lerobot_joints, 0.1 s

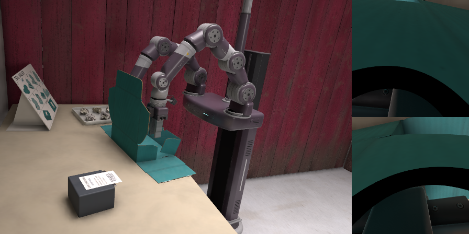R joints -7 41 25 85 0 29 3, 486 -138 24, 1 0 -100, 7 -100 0, 7. L joints -6 32 9 101 0 37 10, 467 145 130, 0 0 -100, 6 -100 0, 30. Torso joints 672. Base. Camera 973 1092 551, -51 -81 -30, -86 50 11
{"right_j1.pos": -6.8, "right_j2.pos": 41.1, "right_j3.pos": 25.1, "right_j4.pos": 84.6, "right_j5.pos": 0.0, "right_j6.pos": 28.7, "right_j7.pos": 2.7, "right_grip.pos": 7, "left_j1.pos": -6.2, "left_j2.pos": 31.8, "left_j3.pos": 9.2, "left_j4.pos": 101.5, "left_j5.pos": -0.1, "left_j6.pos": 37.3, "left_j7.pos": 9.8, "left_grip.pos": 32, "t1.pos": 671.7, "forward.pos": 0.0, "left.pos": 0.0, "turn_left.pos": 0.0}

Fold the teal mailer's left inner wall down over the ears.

{"right_j1.pos": -6.8, "right_j2.pos": 41.0, "right_j3.pos": 24.8, "right_j4.pos": 84.5, "right_j5.pos": 0.3, "right_j6.pos": 29.4, "right_j7.pos": 2.6, "right_grip.pos": 0, "left_j1.pos": 0.4, "left_j2.pos": 28.8, "left_j3.pos": 10.9, "left_j4.pos": 105.0, "left_j5.pos": 8.0, "left_j6.pos": 32.4, "left_j7.pos": -2.9, "left_grip.pos": 32, "t1.pos": 671.6, "forward.pos": 0.1, "left.pos": -0.1, "turn_left.pos": 0.0}
